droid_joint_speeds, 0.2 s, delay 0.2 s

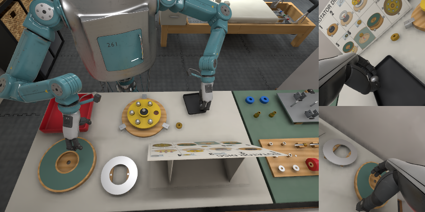R joints 44 45 -40 124 35 -112 82, 438 -264 134, -14 10 -98, 80 -57 -18, 86, tips 15 -4 124, 21 98 125, 4 98 125. L joints 42 71 -66 116 36 -44 46, 439 310 26, 0 0 -100, -97 24 0, 17, tips 15 -30 124, 24 -61 125, 6 -64 125. Torso joints 347. Base. Camera 789 -115 736, -50 25 -83, 40 92 3

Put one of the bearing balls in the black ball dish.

[0.00, 0.00, 0.00, 0.00, 0.00, 0.00, 0.00, 0.10, 0.000, 0.000, 0.000, 0.000, 0.000, 0.000, 0.000, 0.000, 0.000, 0.01, 0.01, 0.01, 0.03, 0.02, -0.03, 0.00, 0.78, 0.000, 0.009, 0.001, 0.001, -0.017, 0.001, 0.000, -0.017, 0.001, 0.000, 0.000, 0.000, 0.00]
